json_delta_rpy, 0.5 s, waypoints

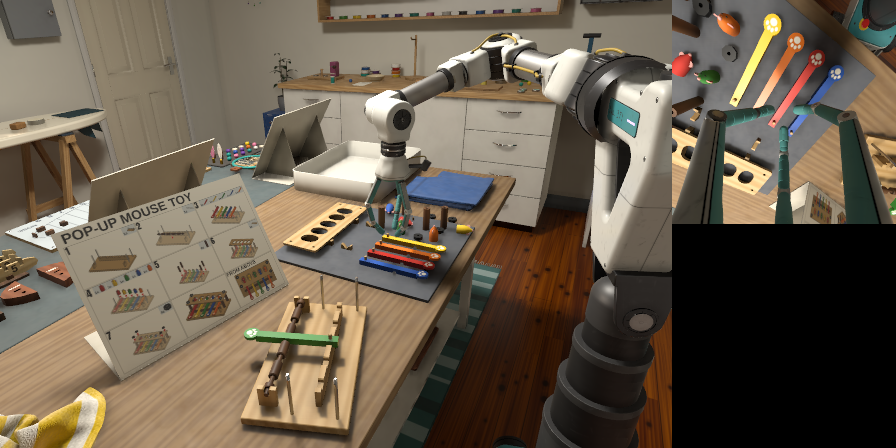R 430 -327 99, 1 0 -100, 24 97 0, 33, tips 0 -23 200, 20 11 200, -20 11 200. Base. Camera 313 690 612, 23 -87 -44, -97 -23 -4

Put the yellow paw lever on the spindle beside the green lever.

{"arm": {"position": {"x": -23.0, "y": -83.6, "z": -41.3}, "rotation": {"roll": 0.3, "pitch": 0.4, "yaw": -3.1}, "thumb": {"thumb_x": 0.0, "thumb_y": 0.8, "thumb_z": -0.2}, "index": {"index_x": 0.1, "index_y": 0.0, "index_z": -0.1}, "middle": {"middle_x": -0.1, "middle_y": 0.0, "middle_z": 0.0}}, "base": {"forward": 0.0, "left": -0.1, "turn_left": 0.0}}
